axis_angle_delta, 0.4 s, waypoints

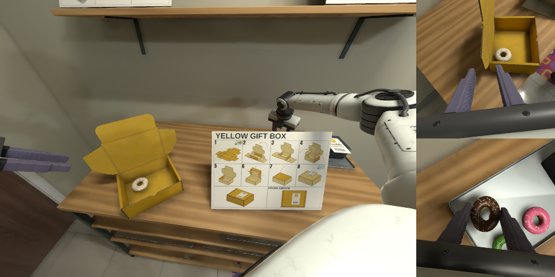R 495 -691 897, 10 -40 -91, -97 -25 0, 55. L 619 213 1040, 18 -67 -72, -97 -26 0, 39. Base. Head -29 39. Camera 145 -41 1375, 68 -37 -63, -48 -88 0

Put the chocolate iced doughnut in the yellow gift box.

right rotation: -0.29 -0.95 -0.12 0.1; gripper: 4.5
left position: 0.0 0.0 0.0
base: 0.0 0.0 0.0
